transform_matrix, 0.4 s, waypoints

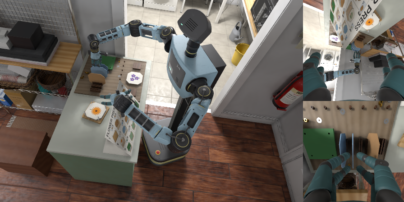R 523 -450 993, 0 0 -100, 42 91 0, 14, tips 19 -15 131, 19 15 131, -19 15 131, -19 -15 131. L 479 41 1218, 0 -71 -71, 100 0 0, 112, tips 19 80 123, 19 -79 123, -19 -80 123, -19 79 123. Base. Camera 581 682 2142, -25 -50 -83, -94 32 9
right matrix: -0.909 0.416 -0.002 0.523 0.416 0.909 0.001 -0.450 0.002 0.000 -1.000 0.993; gripper: 0.014; thumb: 0.019 -0.015 0.131; index: 0.019 0.015 0.131; middle: -0.019 0.015 0.131; ring: -0.019 -0.015 0.131
left matrix: -0.005 1.000 0.002 0.479 0.709 0.005 -0.705 0.041 -0.705 -0.002 -0.709 1.218; gripper: 0.112; thumb: 0.019 0.080 0.123; index: 0.019 -0.079 0.123; middle: -0.019 -0.080 0.123; ring: -0.019 0.079 0.123
base: 0.000 0.000 0.000

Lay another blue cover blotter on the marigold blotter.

right matrix: -0.909 0.416 -0.002 0.523 0.416 0.909 0.002 -0.450 0.003 0.000 -1.000 0.955; gripper: 0.015; thumb: 0.019 -0.016 0.132; ring: -0.019 -0.016 0.131
left matrix: -0.004 1.000 0.005 0.479 0.713 0.006 -0.701 0.041 -0.701 0.001 -0.713 1.218; middle: -0.019 -0.079 0.123
base: 0.000 0.000 0.001
